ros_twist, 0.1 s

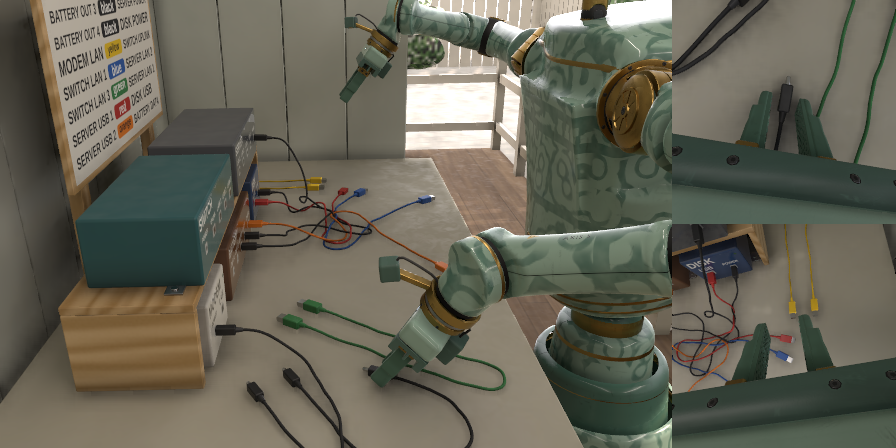R 480 -394 1047, 60 1 -80, 1 -100 -1, 31. L 446 347 837, 50 -26 -82, -47 -88 0, 26. Base. Camera 508 1023 1324, 0 -92 -39, -100 1 -2

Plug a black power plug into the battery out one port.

right_twist: {linear: {x: 0.000, y: 0.000, z: 0.000}, angular: {x: 0.00, y: 0.00, z: 0.00}}
right_gripper: {position: 0.031}
left_twist: {linear: {x: -0.001, y: 0.000, z: -0.013}, angular: {x: 0.00, y: 0.00, z: 0.05}}
left_gripper: {position: 0.000}
cmd_vel: {linear: {x: 0.000, y: 0.000}, angular: {z: 0.00}}
